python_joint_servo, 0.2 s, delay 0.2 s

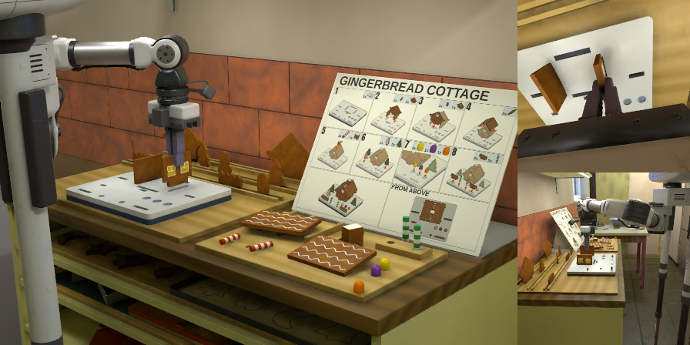R joints -61 103 79 127 73 91 -56, 613 -26 947, 0 0 -100, -17 -98 0, 6. Torso joints 587. Base. Camera -681 -1102 1360, 80 54 -26, 55 -83 -2
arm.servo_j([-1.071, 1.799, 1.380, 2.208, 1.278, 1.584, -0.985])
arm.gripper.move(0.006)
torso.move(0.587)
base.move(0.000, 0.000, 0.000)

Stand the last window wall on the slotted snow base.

arm.servo_j([-1.070, 1.792, 1.395, 2.213, 1.292, 1.575, -0.989])
arm.gripper.move(0.000)
